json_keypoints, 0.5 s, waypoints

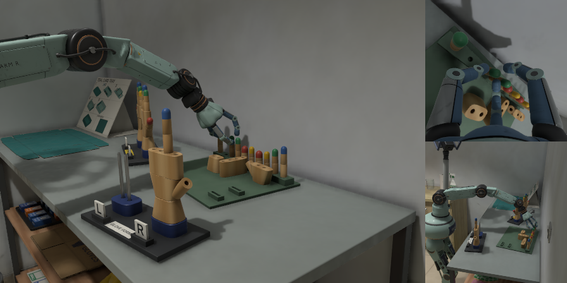R 835 81 95, 63 -19 -75, 10 -94 33, 30, tips 0 -23 146, 20 11 146, -20 12 146. Base. Camera 24 -882 372, 59 78 -22, 79 -61 -3
{"arm": {"points": [760.1, 104.6, 185.3, 832.8, 104.8, 86.6, 838.1, 57.7, 103.1], "thumb": [0.0, -23.0, 146.3], "index": [20.4, 11.4, 146.3], "middle": [-19.6, 11.9, 146.2]}, "base": [0.0, 0.0, 0.000]}

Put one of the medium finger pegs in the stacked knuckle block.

{"arm": {"points": [760.0, 104.9, 185.4, 833.6, 98.7, 89.0, 837.4, 64.4, 101.0], "thumb": [0.0, -16.0, 146.3], "index": [14.0, 8.4, 146.4], "middle": [-13.8, 8.5, 146.3]}, "base": [0.1, 0.0, 0.000]}
